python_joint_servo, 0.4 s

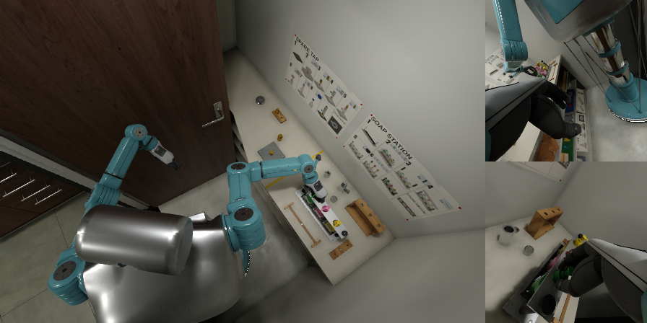R joints 47 1 98 93 -82 -70 70, 123 -602 987, -3 -2 -100, -94 -33 4, 18, tips 12 30 124, 24 62 125, 6 64 125. L joints 57 1 -51 52 79 -98 -95, 432 4 1070, -2 -2 -100, 71 71 -3, 45, tips 16 -17 125, 24 -76 126, 6 -77 126. Torso joints 523. Base. Camera -44 -221 2169, 34 -8 -94, -28 -96 -2
right.servo_j([0.828, 0.011, 1.711, 1.627, -1.433, -1.223, 1.218])
right.gripper.move(0.018)
right.move_thumb(0.012, 0.030, 0.124)
right.move_index(0.024, 0.062, 0.125)
right.move_middle(0.006, 0.064, 0.125)
left.servo_j([0.987, 0.017, -0.883, 0.904, 1.378, -1.706, -1.650])
left.gripper.move(0.045)
left.move_thumb(0.016, -0.017, 0.125)
left.move_index(0.024, -0.076, 0.126)
left.move_middle(0.006, -0.077, 0.126)
torso.move(0.523)
base.move(0.000, 0.000, 0.000)

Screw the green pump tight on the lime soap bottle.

right.servo_j([0.888, 0.181, 1.750, 1.403, -1.578, -1.461, 1.637])
right.gripper.move(0.003)
right.move_thumb(0.019, 0.046, 0.120)
right.move_index(0.022, 0.056, 0.123)
right.move_middle(0.006, 0.055, 0.122)
left.servo_j([0.987, 0.018, -0.883, 0.906, 1.378, -1.707, -1.649])
left.gripper.move(0.044)
left.move_thumb(0.015, -0.017, 0.125)
